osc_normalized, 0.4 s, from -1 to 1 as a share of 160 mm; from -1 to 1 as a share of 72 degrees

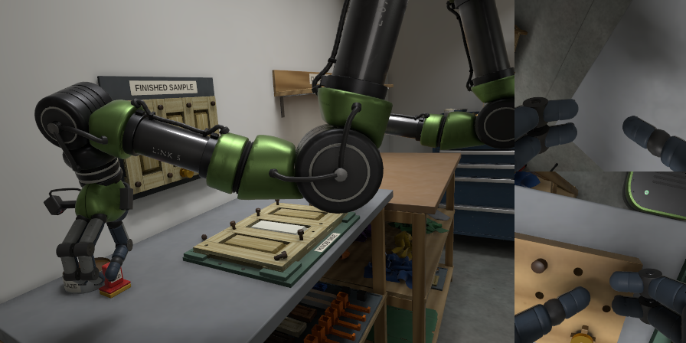R 348 -302 41, 1 -5 -100, -29 96 -5, 16, tips 0 -17 129, 12 16 131, -12 16 131. L 452 438 92, -18 33 -93, 44 -81 -38, 36, tips 0 27 129, 12 -26 130, -12 -26 131. Base. Camera 3 678 320, 56 -81 -19, -83 -55 -9

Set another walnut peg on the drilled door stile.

[0.005, -0.264, -0.157, -0.005, -0.004, -0.060, 0.74, 0.000, 0.000, 0.000, 0.000, 0.000, 0.000, 0.000, 0.000, 0.000, 0.000, 0.000, 0.000, 0.000, 0.000, 0.000, 0.43, 0.000, 0.000, 0.000, 0.000, 0.000, 0.000, 0.000, 0.000, 0.000, 0.000, 0.000, 0.000]
